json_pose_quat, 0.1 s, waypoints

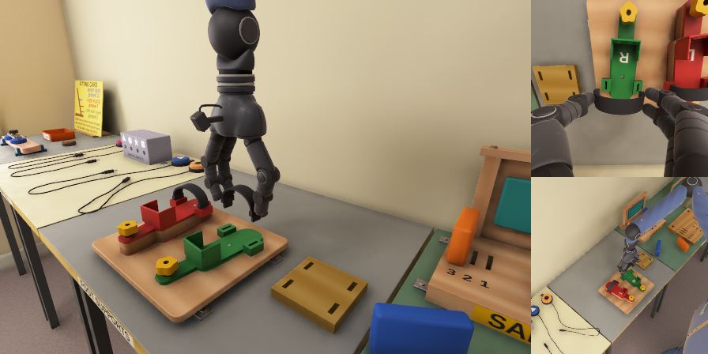R 643 -326 903, 0 -1 -100, 41 91 -1, 82, tips 0 -53 177, 15 51 178, -15 51 178. Camera 205 -547 1112, 88 34 -34, 37 -93 0
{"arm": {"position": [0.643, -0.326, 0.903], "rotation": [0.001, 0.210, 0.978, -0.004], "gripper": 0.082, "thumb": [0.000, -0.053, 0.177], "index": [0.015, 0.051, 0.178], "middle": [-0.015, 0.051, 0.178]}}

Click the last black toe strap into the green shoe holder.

{"arm": {"position": [0.644, -0.322, 0.890], "rotation": [0.001, 0.207, 0.978, 0.001], "gripper": 0.067, "thumb": [0.000, -0.048, 0.177], "index": [0.015, 0.047, 0.178], "middle": [-0.015, 0.047, 0.178]}}
